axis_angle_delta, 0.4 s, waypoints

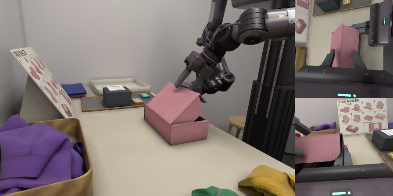R 425 -68 99, 99 -1 -16, -1 -100 0, 2. L 416 21 153, 35 -47 -81, -92 0 -40, 49. Base. Camera 793 573 290, -38 -88 -27, -92 39 4

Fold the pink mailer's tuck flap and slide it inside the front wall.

right position: 0.0 0.1 0.2; rotation: 0.53 0.83 -0.16 0.8; gripper: 0.0
left position: -1.5 0.2 1.8; rotation: -0.32 -0.93 -0.16 4.6; gripper: 4.9
base: 0.0 0.0 0.0
